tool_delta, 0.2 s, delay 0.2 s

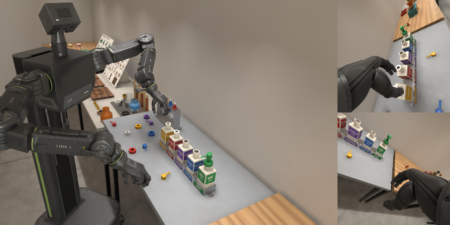R -91 630 681, 0 100 0, 99 0 12, 44, tips 12 11 105, 20 68 105, 5 68 105, -8 33 55, -18 32 50. L -23 593 1154, 0 100 0, -92 0 40, 43, tips 12 -12 104, 20 -67 105, 5 -67 105, -8 -34 56, -18 -33 50. Base. Camera 829, 2 45 89, 100 -4 0

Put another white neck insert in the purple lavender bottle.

R500501500500500500501t500500500i500500500m500500500r500500500l500500500 L391530486500500503500t500500500i500500500m500500500r500500500l500500500 B500500500
